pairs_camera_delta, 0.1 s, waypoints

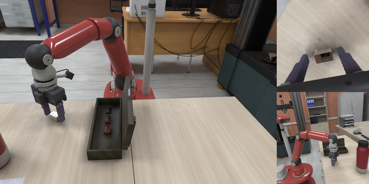R -303 83 701, -4 84 54, 87 29 -39, 64. Camera 480, 4 -84 -54

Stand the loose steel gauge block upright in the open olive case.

position x=-1 y=+0 z=+0 rotation rx=-0.1 ry=-0.5 rz=-0.3 grip=-38
